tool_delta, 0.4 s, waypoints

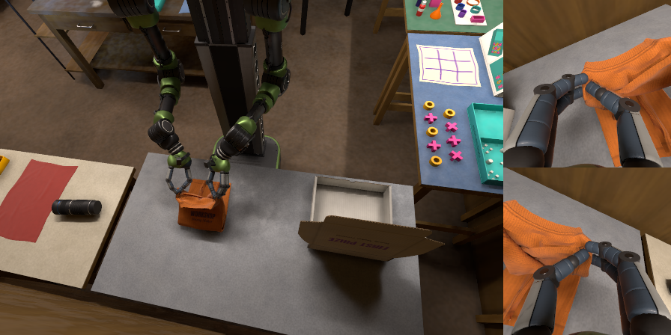R -371 975 437, -9 49 -87, -92 -37 -12, 0, tips 0 -6 143, 12 6 144, -12 9 146. L -224 975 415, -18 49 -85, -84 37 40, 0, tips 0 6 143, 12 -7 146, -12 -9 146. Base. Camera 1943, -8 88 47, 100 9 0

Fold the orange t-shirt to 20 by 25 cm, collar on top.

R500500501t500507497i500495498m500492497 L500500501500500500500t500492497i500507497m500509496 B468500500
